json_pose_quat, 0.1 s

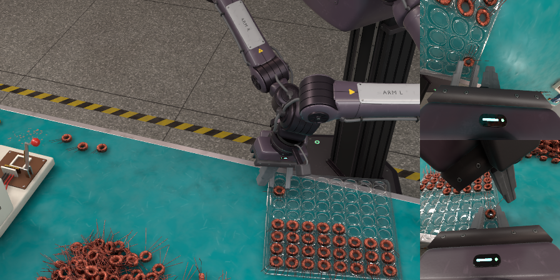R 420 320 26, 49 72 -50, 83 -56 0, 26. L 463 314 56, 28 -19 -94, 93 -20 32, 0. Camera 924 1065 1026, -29 -66 -69, -90 43 -3
{"right": {"position": [0.420, 0.320, 0.026], "rotation": [0.234, -0.765, -0.405, -0.444], "gripper": 0.026}, "left": {"position": [0.463, 0.314, 0.056], "rotation": [0.164, 0.772, 0.612, 0.055], "gripper": 0.000}}

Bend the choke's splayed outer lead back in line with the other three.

{"right": {"position": [0.421, 0.320, 0.023], "rotation": [0.231, -0.766, -0.406, -0.442], "gripper": 0.023}, "left": {"position": [0.466, 0.312, 0.042], "rotation": [0.164, 0.772, 0.612, 0.054]}}
